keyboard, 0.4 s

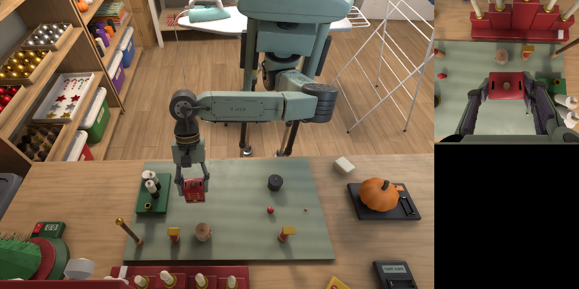R -96 631 345, 1 90 -43, -100 0 -3, 57. Camera 1651, -3 78 62, 100 4 0

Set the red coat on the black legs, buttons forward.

> a29 r22 w11 e28 x13
